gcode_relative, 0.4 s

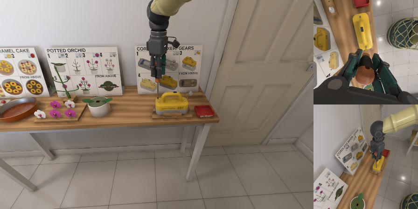R 719 99 249, 0 1 -100, -96 26 0, 30. Camera 135 14 513, 78 12 -61, 16 -99 0

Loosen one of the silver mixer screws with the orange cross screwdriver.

G91 G1 X0.2 Y-1.3 Z-2.7 A0.0 B0.0 C-0.3 S21.1
